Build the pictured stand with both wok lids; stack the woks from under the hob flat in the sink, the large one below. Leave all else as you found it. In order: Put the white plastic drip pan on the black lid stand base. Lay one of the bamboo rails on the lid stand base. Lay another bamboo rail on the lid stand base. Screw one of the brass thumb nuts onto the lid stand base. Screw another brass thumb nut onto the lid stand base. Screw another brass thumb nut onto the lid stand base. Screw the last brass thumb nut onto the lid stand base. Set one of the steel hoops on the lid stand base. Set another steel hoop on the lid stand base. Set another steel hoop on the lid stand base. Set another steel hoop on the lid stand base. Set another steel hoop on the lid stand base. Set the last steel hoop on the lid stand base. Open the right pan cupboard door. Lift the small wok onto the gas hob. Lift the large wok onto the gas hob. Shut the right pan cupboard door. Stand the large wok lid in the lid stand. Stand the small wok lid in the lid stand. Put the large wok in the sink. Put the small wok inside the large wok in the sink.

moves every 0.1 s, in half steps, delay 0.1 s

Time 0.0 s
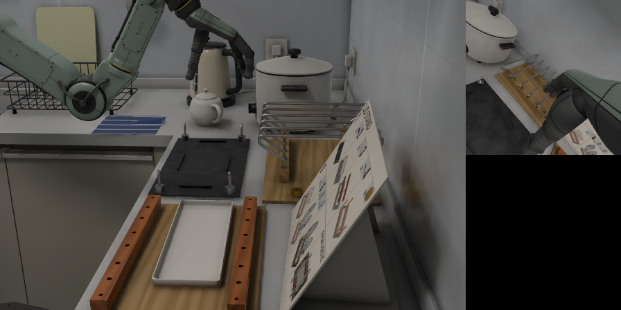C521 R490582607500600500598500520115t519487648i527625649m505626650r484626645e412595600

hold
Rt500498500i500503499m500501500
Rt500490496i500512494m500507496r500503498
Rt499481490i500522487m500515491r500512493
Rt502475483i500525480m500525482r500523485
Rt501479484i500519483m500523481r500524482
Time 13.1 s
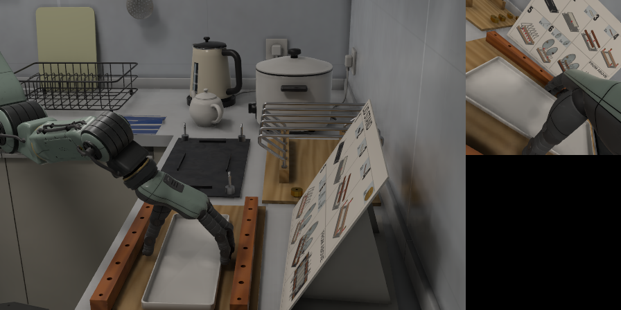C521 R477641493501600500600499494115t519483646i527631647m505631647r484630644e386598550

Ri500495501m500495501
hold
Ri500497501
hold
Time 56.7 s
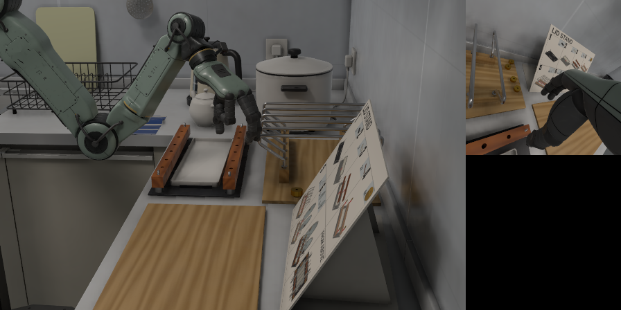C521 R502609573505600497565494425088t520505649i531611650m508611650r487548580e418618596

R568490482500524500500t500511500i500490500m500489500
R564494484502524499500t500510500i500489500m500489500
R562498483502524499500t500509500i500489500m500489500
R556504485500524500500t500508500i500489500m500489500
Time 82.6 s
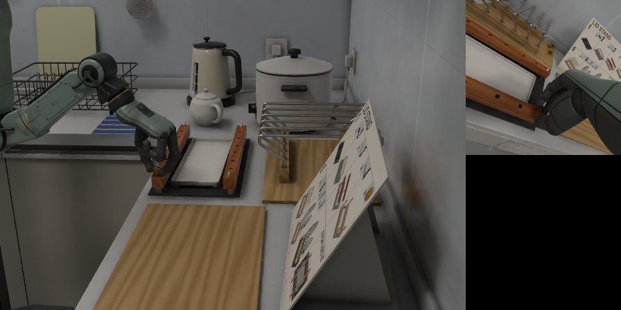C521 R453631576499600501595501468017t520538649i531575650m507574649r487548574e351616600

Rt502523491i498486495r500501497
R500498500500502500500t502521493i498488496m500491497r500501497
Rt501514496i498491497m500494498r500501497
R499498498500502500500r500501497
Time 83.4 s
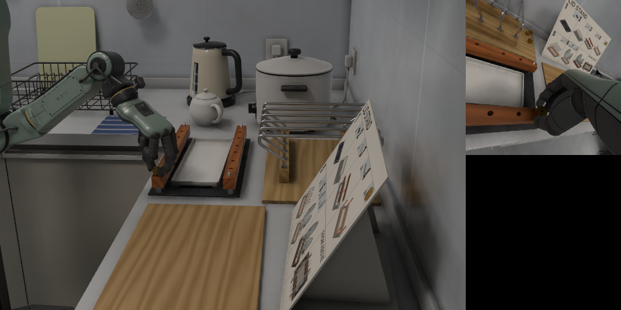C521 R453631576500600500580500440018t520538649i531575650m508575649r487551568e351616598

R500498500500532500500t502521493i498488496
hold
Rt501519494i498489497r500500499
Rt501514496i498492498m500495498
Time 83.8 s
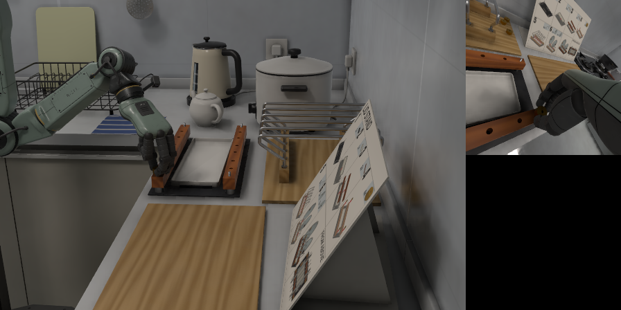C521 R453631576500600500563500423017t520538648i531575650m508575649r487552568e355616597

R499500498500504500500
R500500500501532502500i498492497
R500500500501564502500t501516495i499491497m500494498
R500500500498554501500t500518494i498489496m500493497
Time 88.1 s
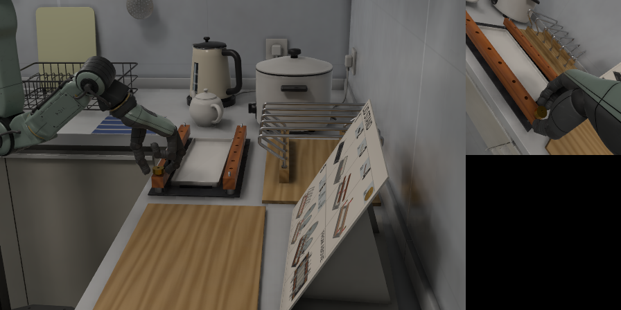C521 R453631576500600500596500529030t520531649i530580650m508580650r487549579e360616598

Rt500503500i500499500
Rt501506498i499494498m500496498
R500500500t502519493i498488496m499490495r500500497
Rt503524491i498485495m499487494
Rt503524491r500500496
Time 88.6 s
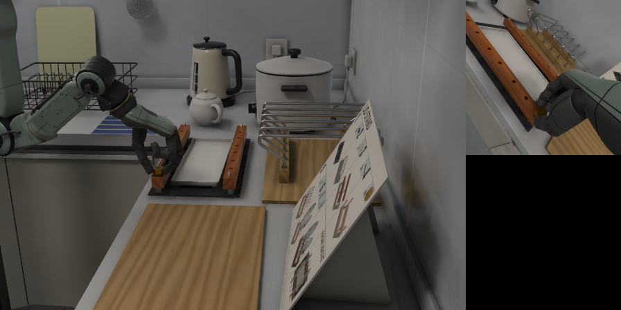C521 R453631576500600500596500529019t519538648i530575650m508575649r487549578e360616598

Rt504528490i498483495m500486495r500500497
Rt504531488i497482494m500485494r500500497
Rt504530488r500500497
R500500500500516500500t504529489i497484494m499486494r500501497
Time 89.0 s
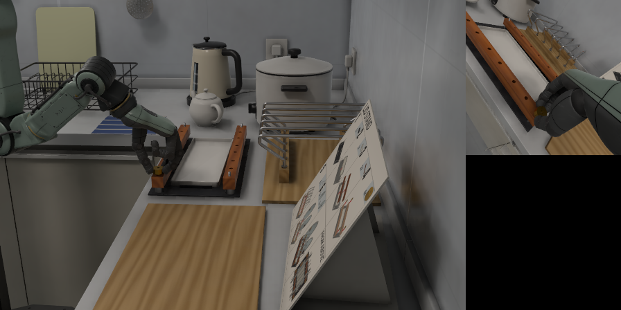C521 R453631576500600500596500529017t519538648i531574650m508574649r487549574e360616598

R498500501500538500500t504527491i498485495m499488495r500501497
R498500501500548500500t504525491i498486495r500501497
R500500500500548500500t504523492i498487496m499489496r500501497
R500500500500532500500t504522493i497488496m499489496
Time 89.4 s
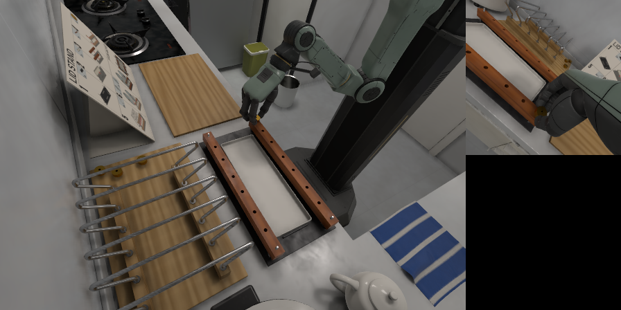C551 R528638400500600500417500444018t518538648i531574650m508574650r487550570e624622434

R500498500500512500500t505521493m499490496r500501498
Rt505520494i498489497r500501499
Rt506519494
R500500502500502500500i498489496
R500500500500516500500m500491496
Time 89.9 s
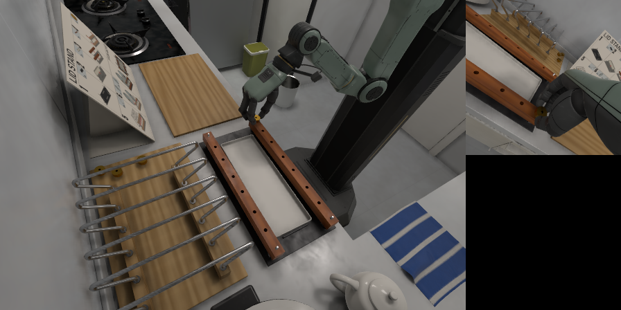C551 R528638400500600500412500452018t518537648i531574650m508574650r487551568e626622434

R500500500500536500500
R502500500500548500500
R502500500502550500500
R500498498502534500500t504523492i498486495m500489495
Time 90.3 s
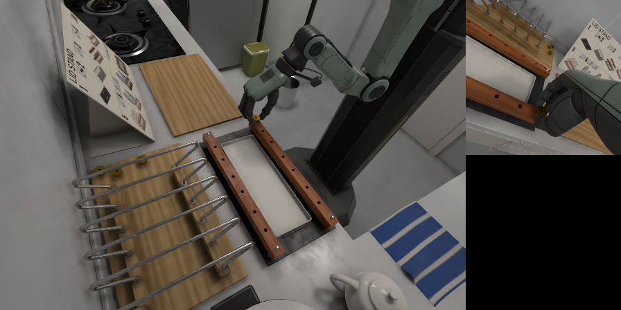C551 R528638400500600499404500473018t519538648i531575650m508574649r487551568e628622436

R500498500500514500500t504525491i497485495
hold
Rt505525491
hold
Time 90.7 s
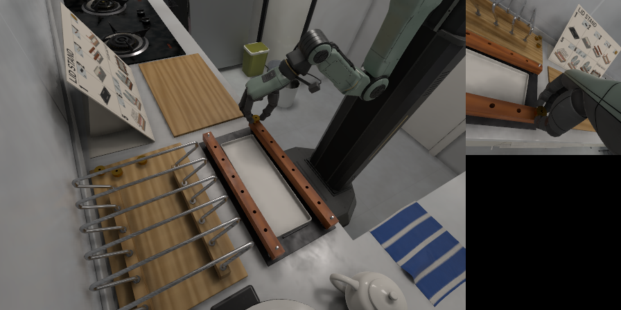C551 R528638400500600500401500489018t519538648i531575650m508574649r487551568e628622437

R500498500500514500500
R500500500500534500500
R500500498500546500500t504520493i498487496m499491496
R500498498500550498500t504517495i498489497m499493497
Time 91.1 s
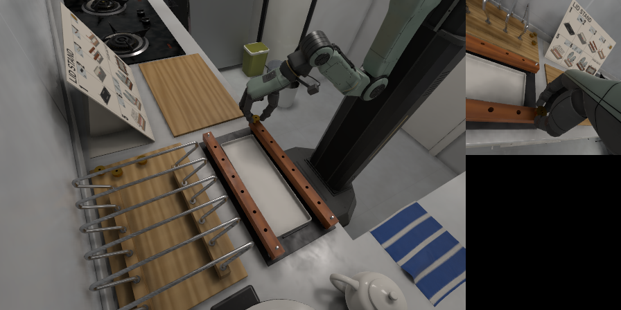C551 R528638400500600500400500500018t519538648i531575650m508574649r487551568e627622437

R500498500502538498500
R500498500502516500500t505519494i498488496m500491496
Rt506520494m500491497
Rt507522493i498488496m500490496
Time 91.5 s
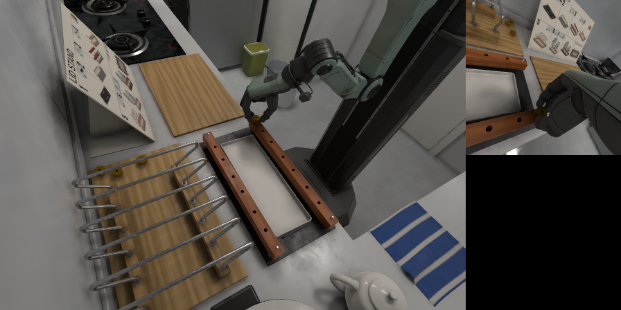C551 R528638400500600500403500526018t518537648i531574650m508574649r487551568e623622436

Rt507524491i498487495m499489495
R502500500500516500500
R502500500500534500500t507524492
R500498500500546498500t507525491i497485495m500488495
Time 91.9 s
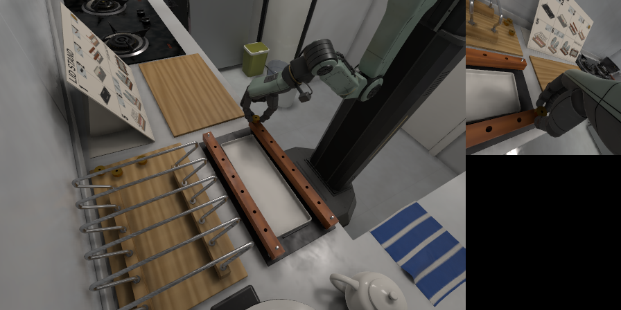C551 R528638400500600500405500530018t518538648i531574650m508574649r487551568e622622436

R500498500500552498500t507526491m500487495
R500498500500538500500t508526491
hold
Rt510525491i497487495
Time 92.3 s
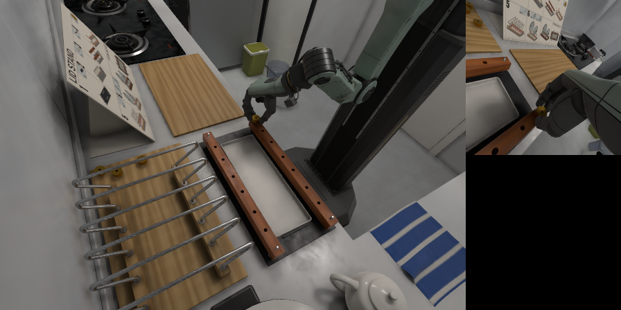C551 R528638400500600500419500559018t517538648i531573650m508575650r487551568e615623431

Rt510525492i497487496m499487495
Rt509522493i498489496m499489495
Rt504510497i499495498m500495498
Rt499500500i501500500m501500500
Rt500499500i500501500
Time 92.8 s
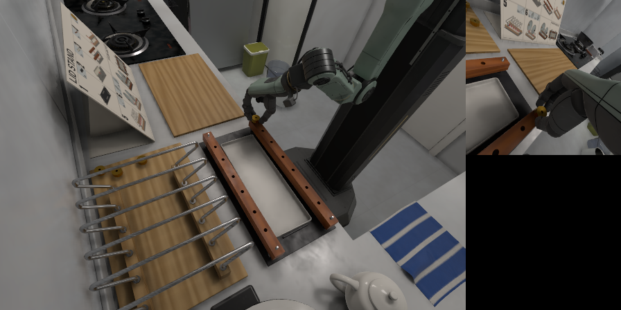C551 R528638400500600500420500560019t517537648i531574650m508576650r487551568e615623431

Rm500501500
Rt501500500i499501500
Rt501499500i500502500m499502500
Rt501495500i500506500m499506500r500499502
Rt502492500i499509500m500507500r500498506
Rt502494501i499506500r500499506
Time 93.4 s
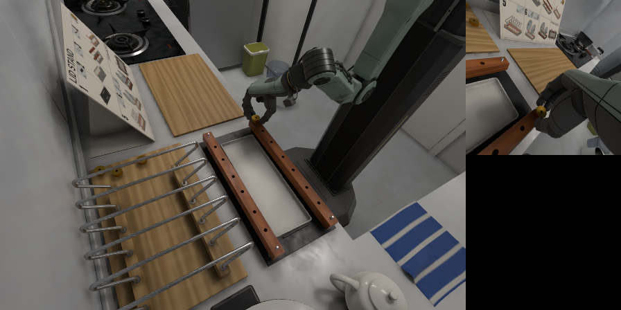C551 R528637400500600500420500560026t517534648i531578650m508579650r487551568e615623431

Rm500502500r500499507
Rt501500500r500499506
Rr500499505
hold
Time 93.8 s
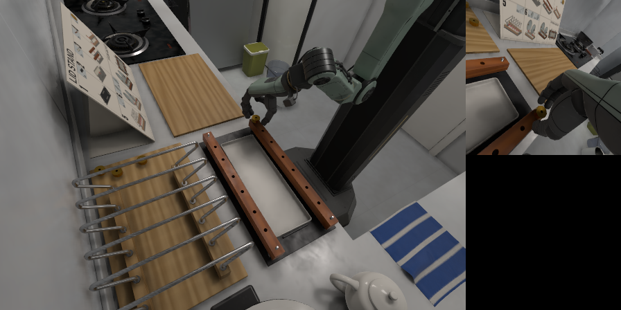C551 R528637400500600500420500560037t519528649i530584650m508584650r487549577e615623431

hold
R500500500500476500500r500500501
R500502500500442500500
R502500502500424500500
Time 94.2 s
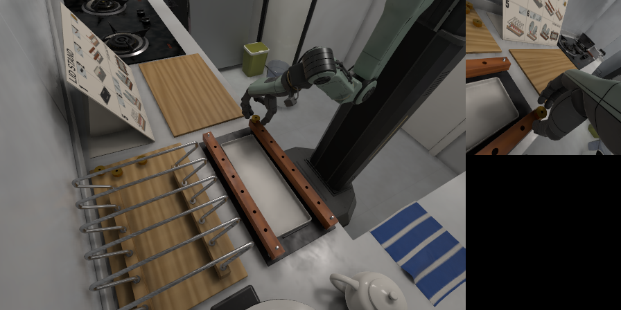C551 R528638400500600500416500554037t519529648i530584650m508584650r487549579e616623432

R502498502500426500500
R500500502500430502500
R500500500498434502500
R500500500498436500500
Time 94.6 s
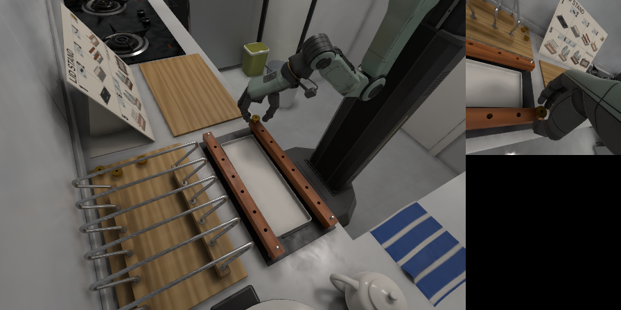C551 R528638400501600501400501502037t519529648i530584650m508584650r487549580e626622437

R500500502500436500500
R500500502498436502500
R500500502498434500500
R500500502500430500500
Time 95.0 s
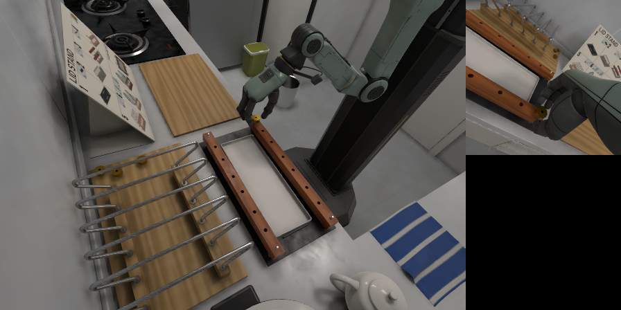C551 R528638400500600500411500454037t519529648i530584650m508584650r487549580e626622435

R500498502500442500500
R498500502500472500500
R500500500
hold
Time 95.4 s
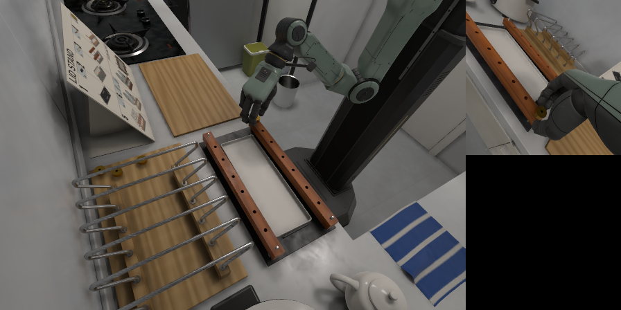C551 R528638401500600500436500423037t519529648i530584650m508584650r487549580e619623433

hold
Rt500502500i500497500m500496500
Rt500506500i500493500m500492500
Rt500509500i500490500m500490500
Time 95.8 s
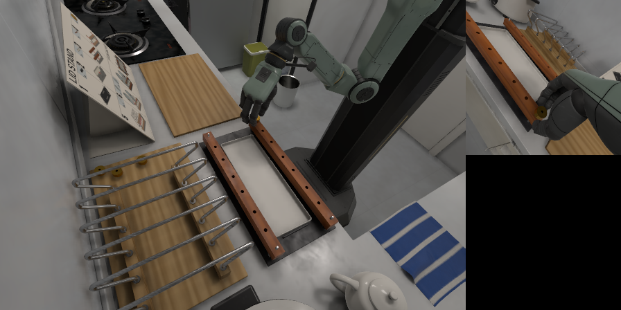C551 R528637400500600500436500424036t519529648i530583650m508583650r487549580e619623433

Rt500510500i500495500m500494499
Rt500503500i500495500m500499499
Rt501502499i500497499m500496498
Rt502515495i499491497m500489496r500500497
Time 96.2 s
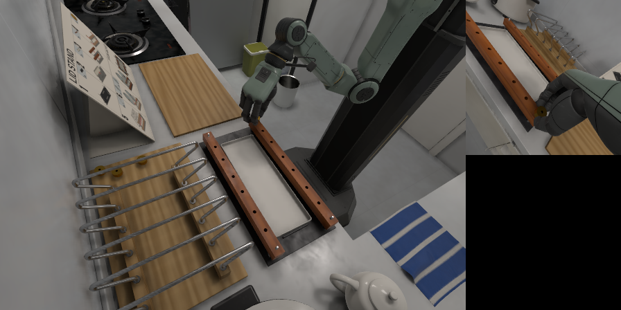C551 R528637400500600500435500424021t519536649i531576650m508577650r487549580e618623433

Rt503526490i498486495m499484494r500500496
Rt503530489i498485495m499483493
Rt503529489i498485495r500500497
Rr500500497
Rr500500497
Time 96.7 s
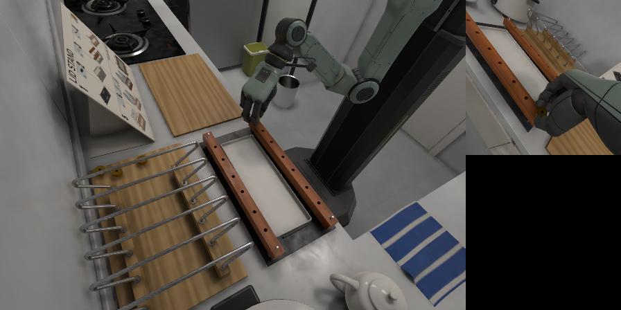C551 R528638400500600500435500424017t520538648i531573650m508575650r487549576e619623433

R500500500500508500500t502527490i497486495m499485494r500500497
R500500500500530500500t502526490i497487495r500501497
R502500500500546500500t502525491i497488496m499486494r500501497
R500500500500548500500t503523492m500487495r500501497
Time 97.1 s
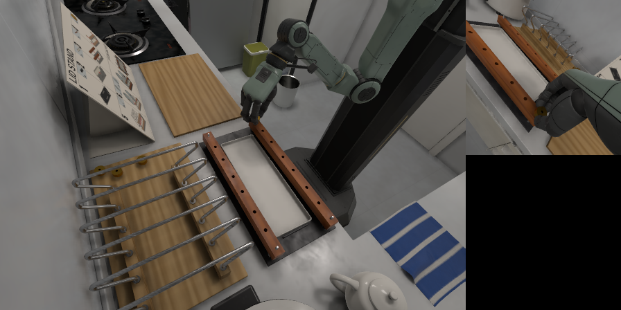C551 R528638400500600500428500431017t519538648i531573649m508575650r487549572e621623433

R500498500500538500500t506522492i498489496r500501497
R500498502500520500500
Rt509520494i498491497r500502499
Rm499487495
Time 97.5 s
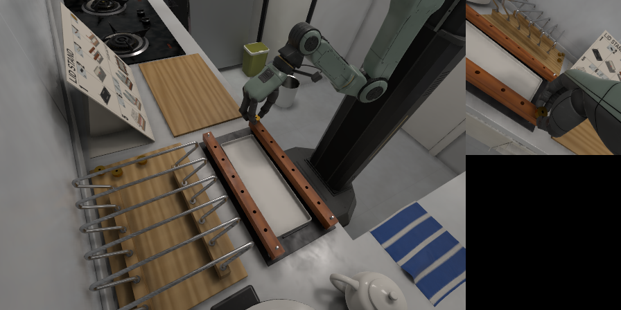C551 R529638400500600500412500452016t514539647i532572649m508575650r487550568e626622435

Rt510519494
R500498502500510500500i497492497m499488495
R500500502500530500500t510518494
R500500502502546500500t510519494
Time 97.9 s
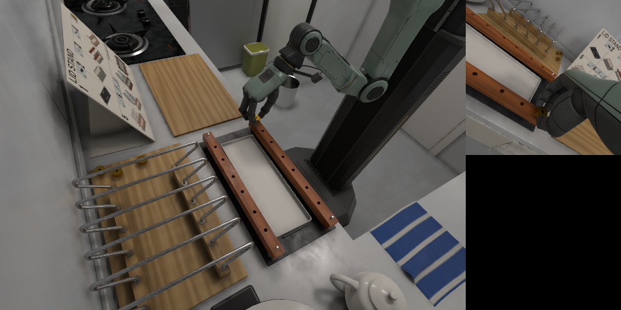C551 R529638400500600499410500457016t515539647i531572649m508575650r487552568e626622435

R500498502502550500500
R499498504500542500500t511521493i497490496m500487494
R499498504500522500500
hold
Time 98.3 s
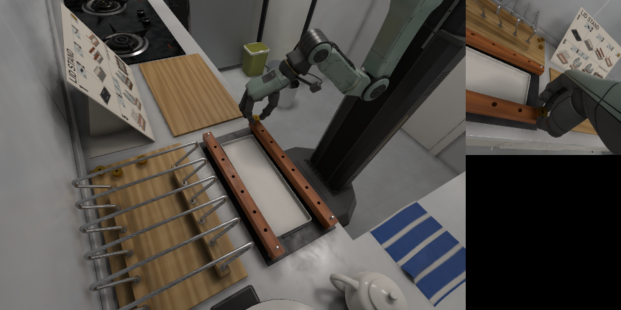C551 R529638400500600500401500487016t515539647i531572649m508576650r487552568e628622437

Rt512522493m499485494
Rt512523492
R499498504500512500500t513523492
R499500504500532500500
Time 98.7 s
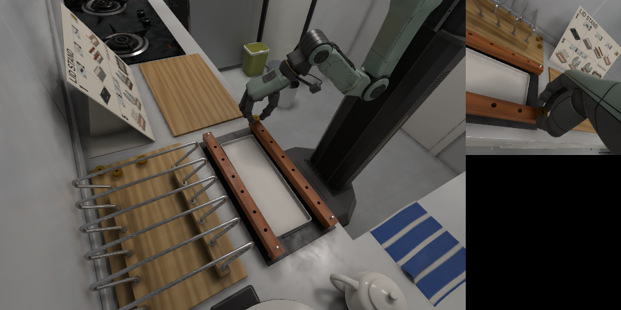C551 R529638400500600500401500488016t516539647i531572649m508576650r487552568e628622437

R499500504500546498500
R499498504500552498500
R499498504502544500500
R501498506502524500500
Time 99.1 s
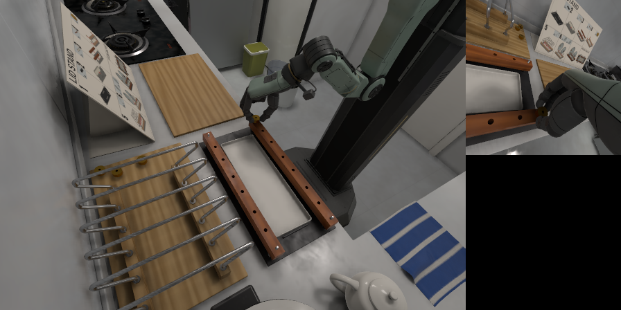C551 R528638399500600499402500519017t515538647i531572649m508576650r487552568e624622437

R501498506t515523492
hold
R501498506500504498500
hold
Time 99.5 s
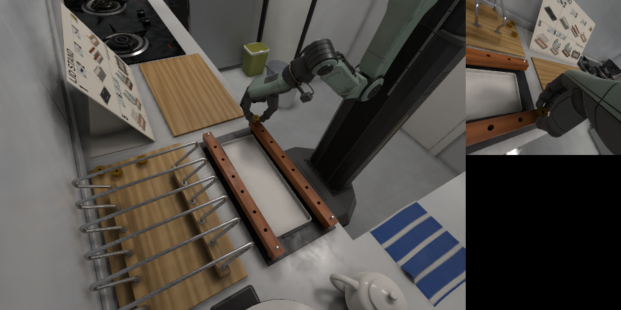C551 R528638399500600500403500525017t516538648i531572649m508576650r487552568e623622436

Rt515523492
R501500506500512500500
R501500506500530500500
R501500506502546498500t508523492i497489497m499483493
